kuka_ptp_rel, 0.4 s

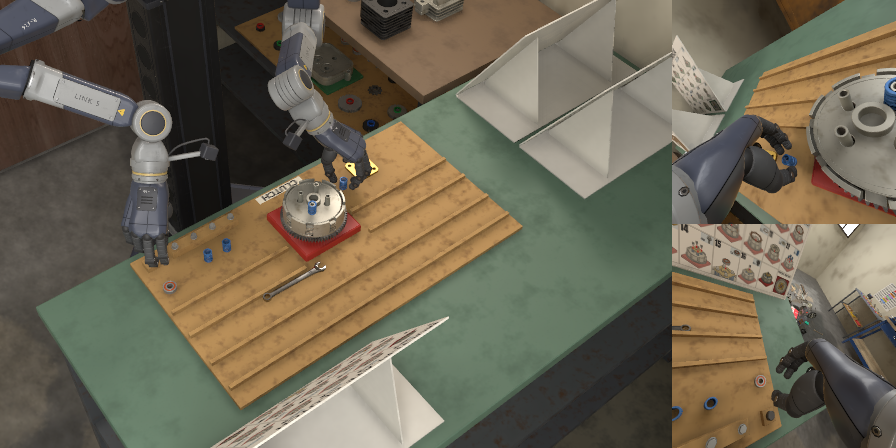R joints 73 82 -127 118 23 -71 111, 392 -333 103, 0 0 -100, 77 -64 0, 25, tips 15 27 124, 24 67 125, 6 67 125, -10 40 66, -21 39 60. L joints -40 4 -1 96 -37 -92 77, 399 79 36, 0 0 -100, -77 -64 0, 25, tips 15 -27 124, 24 -67 125, 6 -66 125, -10 -40 67, -22 -39 60. Torso joints 632. Base. Camera 1306 -699 1303, -49 42 -76, 61 79 3

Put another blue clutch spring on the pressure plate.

R: GRIP(24.3)
L: PTP_REL {A1 0.03, A2 -0.19, A3 0.00, A4 -0.06, A5 0.01, A6 0.22, A7 0.12}
L: GRIP(18.9)
L: SET_thumb({thumb_x -0.2, thumb_y -5.2, thumb_z 0.6})
L: SET_index({index_x -0.1, index_y 4.2, index_z 0.0})
L: SET_middle({middle_x 0.0, middle_y 4.2, middle_z -0.1})
